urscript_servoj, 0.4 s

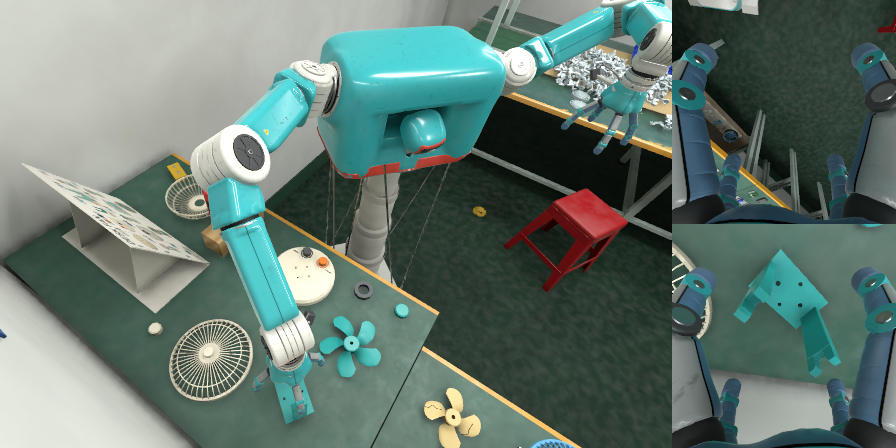R joints 90 60 -125 71 122 -51 9, 521 -437 142, 0 -1 -100, 100 8 0, 124, tips 0 -69 123, 69 0 123, 0 69 123, -69 0 123. L joints 52 115 -28 131 124 -94 3, 262 398 427, -1 0 -100, -79 61 0, 124, tips 0 69 123, 69 0 124, 0 -69 124, -69 0 124. Torso joints 549. Base. Camera 726 -464 901, -58 25 -78, 31 95 8
servoj([1.5694, 1.0388, -2.1833, 1.2430, 2.1354, -0.8925, 0.1555]) # right
rq_move(4) # right
set_thumb([0.000, -0.069, 0.123]) # right
set_index([0.069, 0.000, 0.123]) # right
set_middle([0.000, 0.069, 0.123]) # right
set_ring([-0.069, 0.000, 0.123]) # right
servoj([0.9145, 2.0119, -0.4820, 2.2784, 2.1706, -1.6483, 0.0460]) # left
rq_move(4) # left
set_thumb([0.000, 0.069, 0.123]) # left
set_index([0.069, 0.000, 0.124]) # left
set_middle([0.000, -0.069, 0.124]) # left
set_ring([-0.069, 0.000, 0.124]) # left
set_torso([0.549])
set_base([0.000, 0.000, 0.0000])

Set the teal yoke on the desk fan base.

servoj([1.5453, 1.0160, -2.1707, 1.2063, 2.1414, -0.8936, 0.1445]) # right
rq_move(3) # right
servoj([0.9143, 2.0088, -0.4812, 2.2773, 2.1693, -1.6502, 0.0475]) # left
rq_move(3) # left
set_thumb([0.000, 0.068, 0.124]) # left
